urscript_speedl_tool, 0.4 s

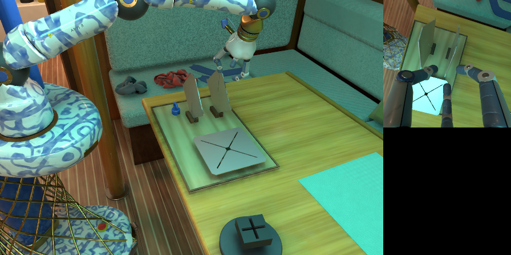R 122 449 879, -21 91 36, 98 17 14, 42, tips 0 -29 147, 25 14 146, -25 14 146. Camera 684, 0 61 79, 100 0 0

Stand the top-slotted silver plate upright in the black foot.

speedl(in_tool([0.019, 0.021, 0.049, -0.11, 0.21, -0.50]), a=5)
rq_move(178)
set_thumb([0.000, 0.000, 0.000])
set_index([0.000, 0.000, 0.000])
set_middle([0.000, 0.000, 0.000])
